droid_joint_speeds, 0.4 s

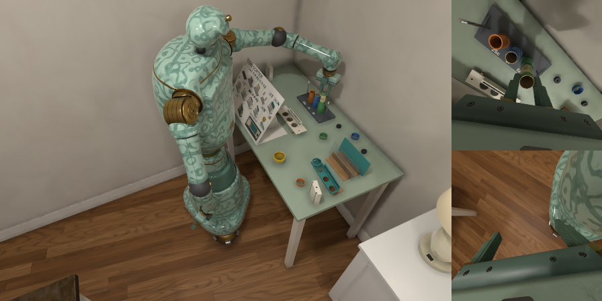R joints 23 26 -120 51 -121 33 -121, 22 -298 509, -41 -5 -91, 20 97 -15, 110. L joints 74 50 -80 64 108 -94 111, 543 420 914, 0 0 -100, 93 -37 0, 28. Torso joints 381. Base. Camera 497 -907 1956, -26 59 -77, 95 31 -8

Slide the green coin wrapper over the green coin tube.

[0.00, 0.00, 0.00, 0.00, 0.00, 0.00, 0.00, 0.00, -0.22, -0.16, 0.02, -0.29, -0.17, 0.30, -0.24, 0.76, 0.000, 0.000, 0.000, 0.000]
